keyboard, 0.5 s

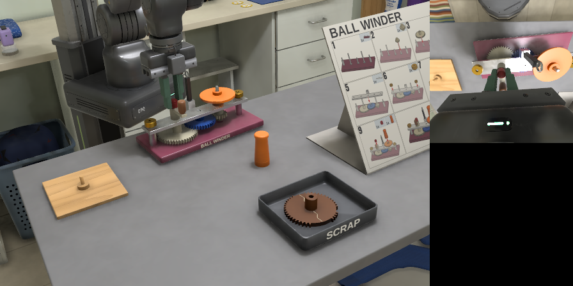R -123 435 990, 0 100 0, 84 0 54, 18. Camera 543, -3 48 87, 100 7 0

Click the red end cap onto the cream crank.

> z24
